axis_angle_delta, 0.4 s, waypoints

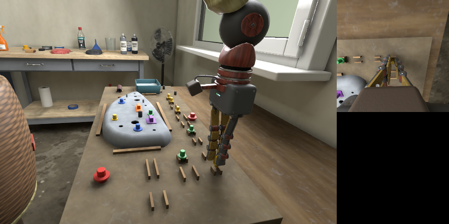R 556 -370 68, 0 1 -100, -39 -92 -1, 10. Base. Camera 236 -586 326, 56 73 -39, 81 -59 5

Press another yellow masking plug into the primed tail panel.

position: -1.7 6.2 3.0; rotation: -0.40 0.90 -0.16 0.4; gripper: 0.0
